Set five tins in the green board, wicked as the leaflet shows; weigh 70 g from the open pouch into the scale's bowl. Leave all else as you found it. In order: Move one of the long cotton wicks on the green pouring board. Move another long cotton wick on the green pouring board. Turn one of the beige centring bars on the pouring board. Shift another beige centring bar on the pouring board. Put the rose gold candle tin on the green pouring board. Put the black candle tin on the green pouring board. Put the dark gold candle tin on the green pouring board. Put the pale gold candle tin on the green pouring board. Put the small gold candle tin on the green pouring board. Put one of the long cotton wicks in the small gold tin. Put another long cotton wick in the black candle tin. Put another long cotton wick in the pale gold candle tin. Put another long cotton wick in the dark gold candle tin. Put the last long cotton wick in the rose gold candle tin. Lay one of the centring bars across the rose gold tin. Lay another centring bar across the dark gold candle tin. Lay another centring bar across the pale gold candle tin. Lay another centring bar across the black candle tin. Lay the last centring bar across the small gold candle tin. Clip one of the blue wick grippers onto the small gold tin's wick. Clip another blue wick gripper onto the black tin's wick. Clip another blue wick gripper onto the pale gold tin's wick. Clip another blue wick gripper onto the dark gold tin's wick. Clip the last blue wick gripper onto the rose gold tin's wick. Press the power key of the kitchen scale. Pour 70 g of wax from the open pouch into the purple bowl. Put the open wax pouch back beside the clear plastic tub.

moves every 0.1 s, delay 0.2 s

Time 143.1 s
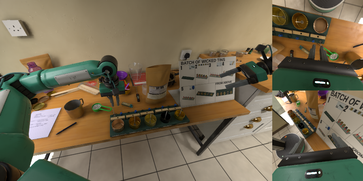C538 R609573362428564526534500594100e646528254 L469602348501600499402501479016e378563328 E518538

L498503501
hold
hold
hold
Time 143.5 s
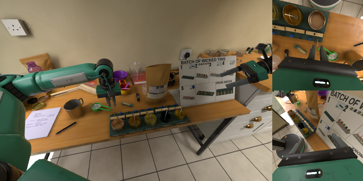C538 R609572362428564526534500594100e645528254 L466605349500600500402500479016e377562327 E518538

L500501499
L500504499
L499511500
L499516501
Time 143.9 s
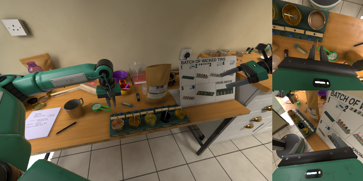C538 R609572362428564526534500594100e645528254 L467606349500600500402500479016e377562327 E518538

L499514500
L500506499
L500501499
hold
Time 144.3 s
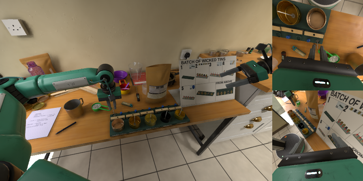C538 R609572362428564526534500594100e645528254 L466611350500600500402500479016e376564327 E518538

hold
L500499499500500500484
hold
hold
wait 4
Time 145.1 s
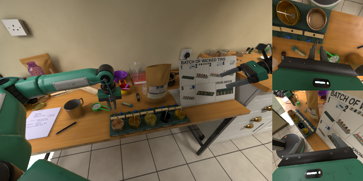C538 R609572362428564526534500594100e645528254 L466611350500600500402500479016e376565327 E518538

hold
L499493499
L499481498
L501470495
L504465490
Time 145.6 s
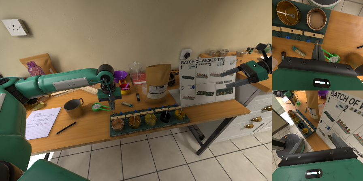C538 R609572362428564526534500594100e645528254 L466610349500600499402500479001e376563327 E518538

L510472480
L516485468
L519501460
L517512459
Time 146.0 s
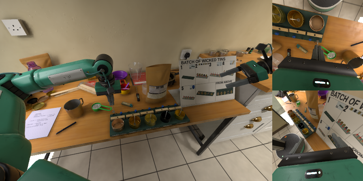C538 R609572362428564526534500594100e645528254 L469598344500600500402500479001e380560330 E518538

L513519468
L507522483e506507504
L502519495
L500511499
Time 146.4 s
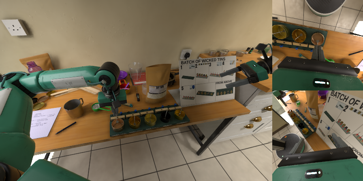C538 R609572362428564526534500594100e645527254 L476603329500600500402500480001e384562333 E518538

L500505499
L500501499
hold
hold
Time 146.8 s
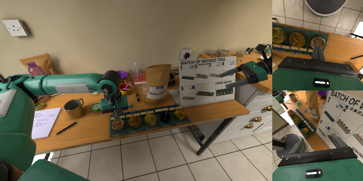C538 R609573362428564526534500594100e645528254 L476608329500600500402500479001e384564333 E518538

L498500501
L497502502
L497504501
L498504500
L499503500
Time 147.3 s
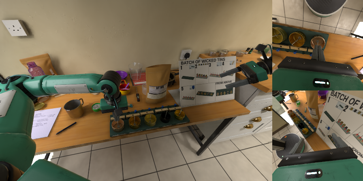C538 R609573362428564526534500594100e645528254 L476609329500600499402500479001e383564332 E518538

L500502500
hold
hold
L499500499
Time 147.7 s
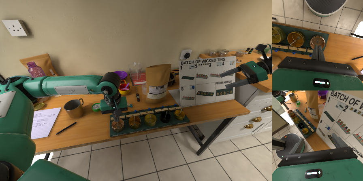C538 R609573362428564526534500594100e645528254 L475611330500600500402500479001e383565332 E518538

hold
hold
hold
L500499499500500500523
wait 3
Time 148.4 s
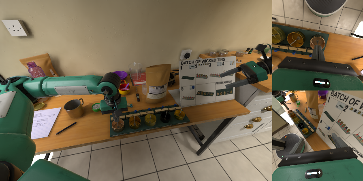C538 R609573362428564526534500594100e645528254 L475611330500600499402500479007e383565332 E518538

L500494499
L500484499
L500480499501496500500
L500486500501489500500
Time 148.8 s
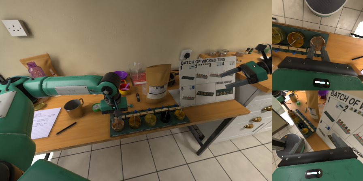C538 R609573362428564526534500594100e645528254 L475609330500600499402500479024e383564332 E518538

L499492501500483500500
L497495503500481500500
L496496504500481500500
L496497504500481500500
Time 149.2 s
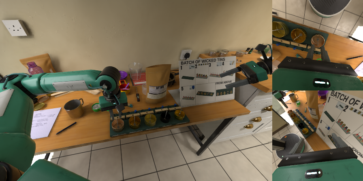C538 R609573362428564526534500594100e645528254 L475604330500600500407500463024e383562332 E518538

L496498504500481500500e497496498
L496499504500481500500
L497499504500481500500
L497499504500482500500
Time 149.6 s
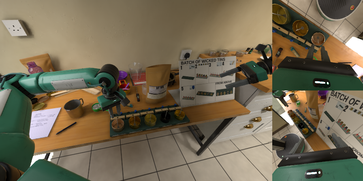C538 R609573362428564526534500594100e645528254 L474603332500600500419500441024e382561331 E518538

L496499505500482500500
L496499504500482500500
L497499503500481500500
L497499504500481500500
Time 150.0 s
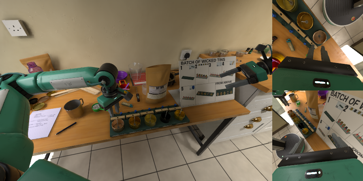C538 R609573362428564526534500594100e645528254 L473603334500600500438500422024e381561330 E518538

L496499504501482500500
L496500504501482500500
L496500504500481500500
L496500504500481500500
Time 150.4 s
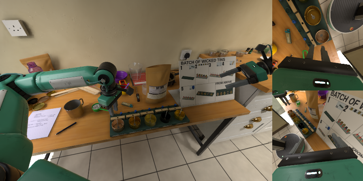C538 R609573362428564526534500594100e645528254 L471603336500600500465500406024e379561329 E518538

L495499504500481500500e496497498
L495500504500481500500e496498498
L496501504500482500500e497500499
L496502503500482500500e498501499
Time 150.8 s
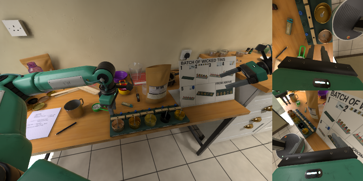C538 R609573362428564526534500594100e645528254 L469603338500600500492500400024e378561328 E518538

L496504504500484500500e497501498
L495509506501489500500
L496516505501494500500
L498523502
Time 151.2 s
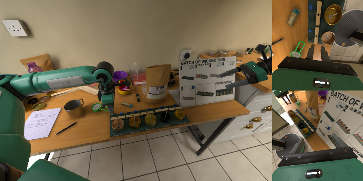C538 R609573362428564526534500594100e645528254 L468605341500600500517500401024e376561327 E518538

L499522500
L499513500500500500500
L500504500
hold
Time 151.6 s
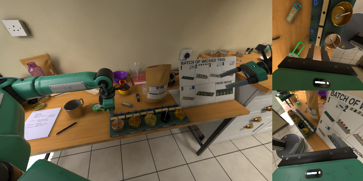C538 R609573362428564526534500594100e645528254 L467614342500600500520500402024e375564326 E518538

hold
hold
L500502499
L500506500
L500511499
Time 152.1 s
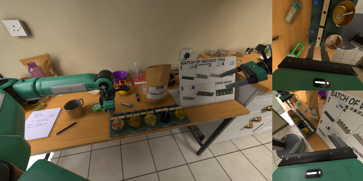C538 R609573362428564526534500594100e645528254 L467614342500600500520500402024e376565326 E518538

L499515499
L499517499
L499516499
L500511499
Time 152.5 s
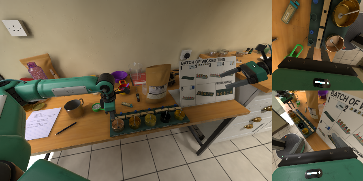C538 R609573362428564526534500594100e645528254 L467620342500600500520500402024e375567326 E518538

L500506500
L500502500
hold
hold
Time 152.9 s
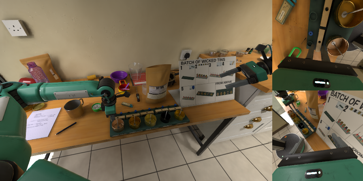C538 R609573362428564526534500594100e645528254 L467624342500600500520500402024e375569326 E518538

L500499499500500500476
hold
hold
hold
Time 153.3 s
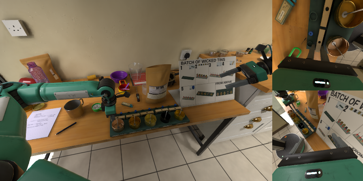C538 R609573362428564526534500594100e645528254 L467624342500600500520500402015e375569326 E518538

L500498499
L500493499
L500485499
L501471500e502487503
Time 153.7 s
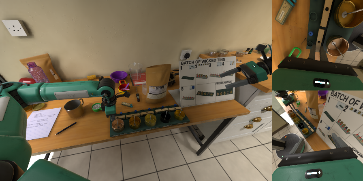C538 R609573362428564526534500594100e645528254 L467624342500600500520500402015e375569326 E518538

L502459500
L503458497
L502467494500501500500
L500480495500507500500
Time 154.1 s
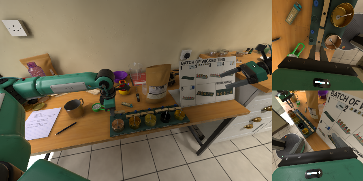C538 R609573362428564526534500594100e645528254 L468609342500600500520500402015e376562327 E518538

L499490497500514500500
L500495498500518500500
L501496498500519500500
L501497498500519500500
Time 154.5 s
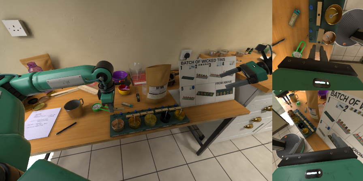C538 R609573362428564526534500594100e645528254 L468603341500600500503500400015e377561327 E518538

L500497498500519500500
L499497497500518500500
Re499501502 L499496497500518500500e501497500
L500496498500519500500e501497501
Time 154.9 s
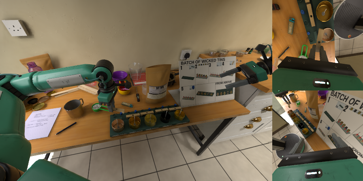C538 R609573362428564526534500594100e645528254 L468602340500600500476500403015e377561328 E518538

L501496498500519500500e503498502
L501497497500519500500
L501497497500519500500
L500498497500519500500
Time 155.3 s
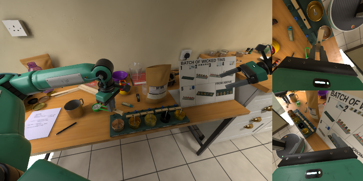C538 R609573362428564526534500594100e645528254 L469601339500600500450500413015e377560328 E518538

L500499497500518500500
L500499496500518500500
L501499496500519500500
L501499496500519500500
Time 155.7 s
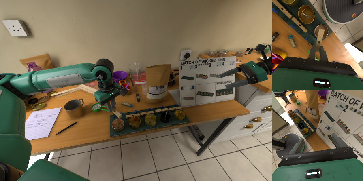C538 R609573362428564526534500594100e645528254 L469601338500600500428500430015e378561328 E518538

L501499496500519500500
L501499496500519500500
L501500496500519500500
L501500496500518500500e501500502
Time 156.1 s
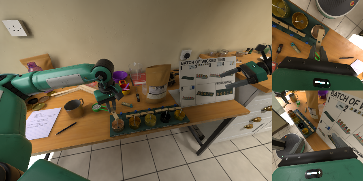C538 R609573362428564526534500594100e645528254 L469600337500600500413500450015e378561328 E518538

L501501496500517500500e501499501
L501503496500513500500e501500501
L501506496500509500500
L501506496
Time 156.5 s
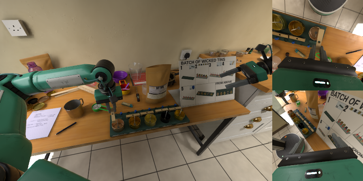C538 R609573362428564526534500594100e645528254 L470601336500600500403500476015e378561329 E518538

L501504497
hold
hold
hold
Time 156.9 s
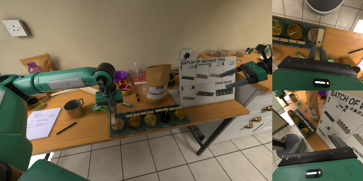C538 R609573362428564526534500594100e645528254 L470603335500600500402500479015e379562329 E518538

L507501500
L514502501
L511503501
L504504500
L499510499
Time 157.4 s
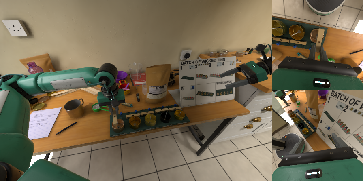C538 R609573362428564526534500594100e645528254 L473604335500600500402500479015e382562331 E518538

L499517499
L499521499
L499520499
L499513498
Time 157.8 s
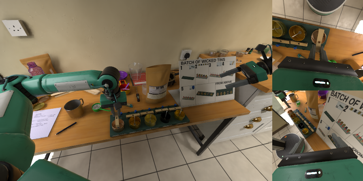C538 R609573362428564526534500594100e645528254 L474608335500600500402500479015e382564332 E518538

L499505498
L499501499
hold
hold
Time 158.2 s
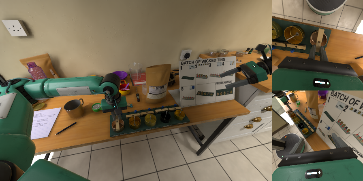C538 R609573362428564526534500594100e645528254 L474615335500600500402500479015e382567331 E518538

hold
L501500500
L502500501
L501502501
L500504501
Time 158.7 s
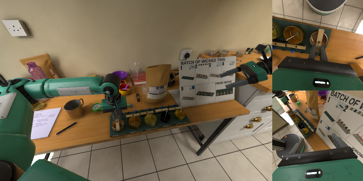C538 R609573362428564526534500594100e645528254 L474615335500600500402500479015e382567331 E518538

L499504500
L499503499
hold
L500500499
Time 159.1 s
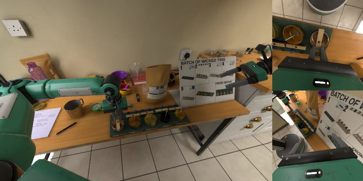C538 R609573362428564526534500594100e645528254 L475617336500600500402500479015e382568331 E518538

hold
hold
L500500499500500500514
L500500499500500500509
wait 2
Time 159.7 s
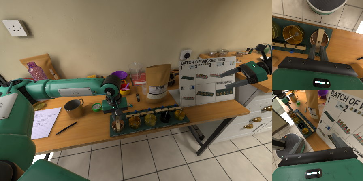C538 R609573362428564526534500594100e645528254 L475617336500600500402500479027e382568331 E518538

L499494499
L500484498
L500476498
L499474499
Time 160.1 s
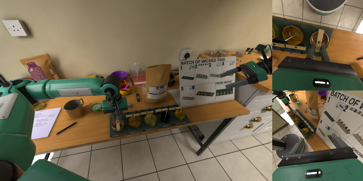C538 R609573362428564526534500594100e645528254 L475615336500600500402500479024e382567331 E518538

L499478500500496500500
L500486501500489500500e502491502
L502492502500484500500
L503495503500482500500
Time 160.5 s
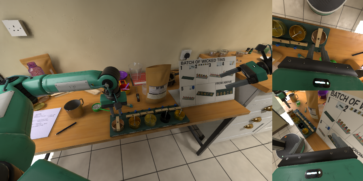C538 R609573362428564526534500594100e645528254 L474606336500600500403500475024e383563332 E518538

L505496503500481500500
L506497503500481500500
L506497503500481500500
L505498503500481500500
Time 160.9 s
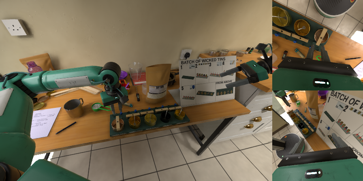C538 R609572362428564526534500594100e645527254 L476603337500600500413500450024e385561333 E518538

L505499503500482500500
L505499503500482500500
L505499503501482500500
L506499504501481500500
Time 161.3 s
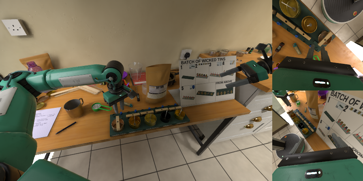C538 R609572362428564526534500594100e645528254 L478603339500600499428500431024e387561335 E518538

L506499504500481500500
L506499503500482500500e506497504
L505499502500482500500
L505499503501481499500
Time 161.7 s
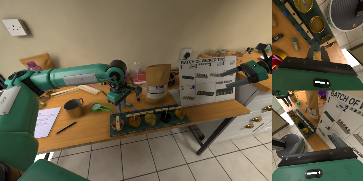C538 R609572362428564526534500594100e645527254 L481603341500600500452499412024e390561337 E518538

L505500503500481499500
L505499504500482500500
L505499504500482500500
L505500504501482500500
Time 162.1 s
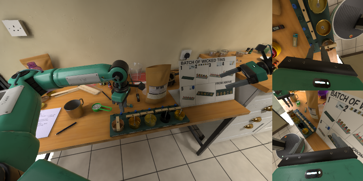C538 R609573362428564526534500594100e645528254 L483603342500600500475500403024e391561338 E518538

L505501504500481500500
L505502503500481500500
L505506503500484500500
L506511503500489500500
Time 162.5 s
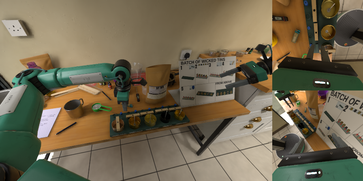C538 R609573362428564526534500594100e645528254 L486604344500600500505500400024e394561339 E518538

L505518503500493500500
L504524501e504508502
Re499501503 L502522500
L501512500e500507500
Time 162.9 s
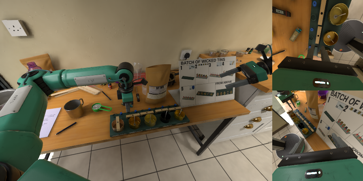C538 R609573362428564526534500594100e645528254 L488610346500600499520499402024e396564340 E518538

L500504500e500505500
hold
hold
hold
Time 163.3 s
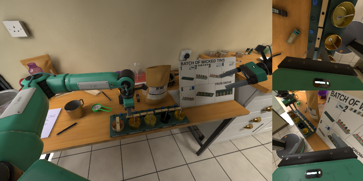C538 R609573362428564526534500594100e645528254 L489616346500600500520500402024e396566340 E518538

hold
L500501499
L500504500
L499509501
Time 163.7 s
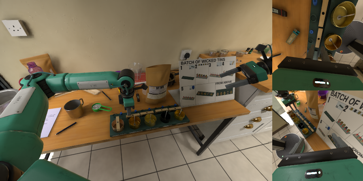C538 R609573362428564526534500594100e645528254 L489615346500600500520500402024e396565340 E518538

L499514502
L499517501
L500517500
L500510499
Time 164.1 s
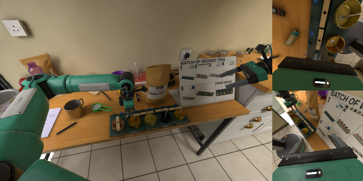C538 R609573362428564526534500594100e645528254 L489621347500600500520500402024e396568340 E518538

L500505499
hold
hold
L499499499
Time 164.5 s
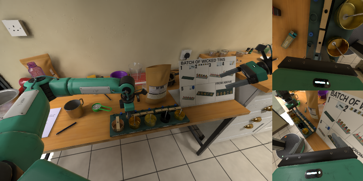C538 R609573362428564526534500594100e645528254 L489624347500600500520500402024e396570340 E518538

hold
L499499499500500500476
hold
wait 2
L500498499
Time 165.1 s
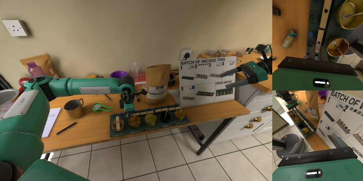C538 R609573362428564526534500594100e645528254 L489624347500600500520500402015e396570340 E518538

L500492499
L499484499
L499469499
L500457499
L502457498
